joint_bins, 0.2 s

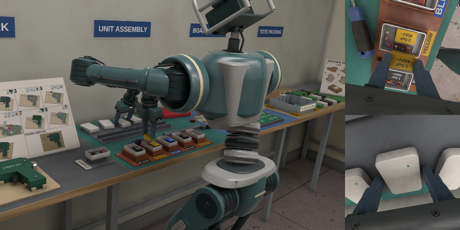R joints 80 -2 -108 39 -101 54 -130, 661 -25 25, 39 0 -92, -1 100 0, 64. L joints 90 35 -106 126 -100 73 2, 326 83 93, 1 -8 -100, -100 0 -1, 37. Torso joints 380. Base. Camera -705 987 618, 67 -67 -30, -68 -73 9

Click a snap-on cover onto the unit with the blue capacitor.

128 129 128 130 127 128 129 105 128 128 128 128 128 128 128 73 128 128 128 128
